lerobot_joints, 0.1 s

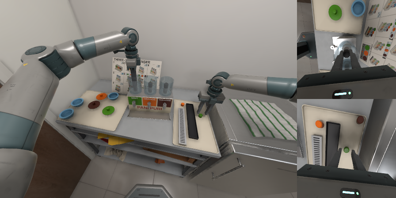R joints 98 54 -111 101 -88 75 -124, 600 -355 49, 0 0 -100, -16 -99 0, 41. L joints 100 23 -88 79 -82 98 -29, 684 112 225, 0 0 -100, 100 6 0, 25. Torso joints 630. Base. Head 2 42. Camera 140 2 582, 74 3 -67, 4 -100 0
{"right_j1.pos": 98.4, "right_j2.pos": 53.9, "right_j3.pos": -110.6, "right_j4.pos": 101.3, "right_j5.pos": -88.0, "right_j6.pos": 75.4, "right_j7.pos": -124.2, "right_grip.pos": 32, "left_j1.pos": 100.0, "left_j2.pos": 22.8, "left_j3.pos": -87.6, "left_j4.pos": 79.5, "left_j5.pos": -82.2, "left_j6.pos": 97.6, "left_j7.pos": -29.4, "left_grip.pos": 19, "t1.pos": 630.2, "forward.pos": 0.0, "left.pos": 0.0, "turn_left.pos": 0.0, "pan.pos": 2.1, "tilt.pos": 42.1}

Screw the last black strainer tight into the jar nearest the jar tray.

{"right_j1.pos": 98.5, "right_j2.pos": 53.9, "right_j3.pos": -110.6, "right_j4.pos": 101.4, "right_j5.pos": -87.9, "right_j6.pos": 75.5, "right_j7.pos": -124.2, "right_grip.pos": 32, "left_j1.pos": 99.7, "left_j2.pos": 22.7, "left_j3.pos": -87.0, "left_j4.pos": 79.5, "left_j5.pos": -82.7, "left_j6.pos": 97.9, "left_j7.pos": -63.3, "left_grip.pos": 15, "t1.pos": 629.1, "forward.pos": 0.0, "left.pos": 0.1, "turn_left.pos": 0.0, "pan.pos": 2.0, "tilt.pos": 42.1}
